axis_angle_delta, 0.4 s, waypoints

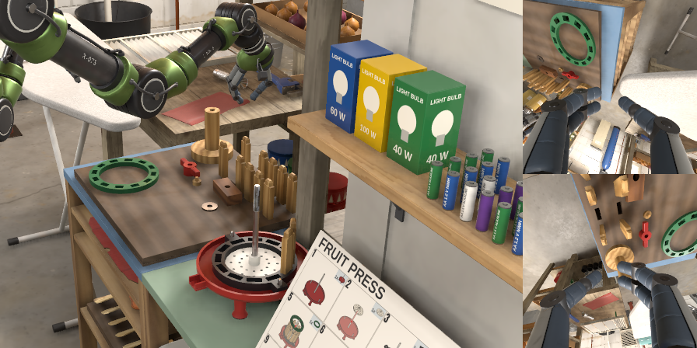R 694 145 1037, -4 30 -95, -99 8 7, 22, tips 0 -20 145, 12 19 146, -12 19 146. L 349 450 1034, 46 -26 -85, -4 95 -31, 24, tips 0 21 146, 12 -20 147, -12 -20 147. Base. Camera -115 -1528 1773, 41 79 -46, 90 -44 3

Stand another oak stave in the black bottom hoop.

right position: 0.3 0.3 -14.4; rotation: 0.30 -0.24 0.92 8.9; gripper: 2.1; thumb: 0.0 0.1 0.0; index: 0.0 0.0 0.0; middle: 0.0 0.0 0.0
left position: 0.0 -0.1 0.0; gripper: 2.4; thumb: 0.0 0.0 0.0; index: 0.0 0.0 0.0; middle: 0.0 0.0 0.0
base: 0.0 0.0 0.0
